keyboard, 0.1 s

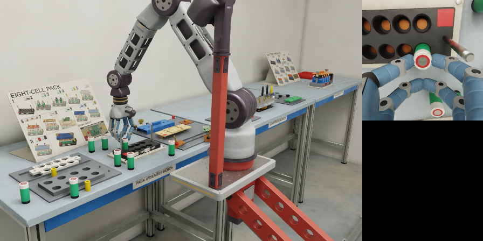R -242 500 1401, 0 100 0, -67 1 -74, 19, tips 18 -17 145, 18 18 145, -18 5 141, -18 -5 141. Base. Camera 1430, 0 29 96, 100 -1 0

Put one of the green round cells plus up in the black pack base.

> f1 x13 thumb 0 -24 13 index 0 34 21 middle 0 21 14 ring 0 -21 14
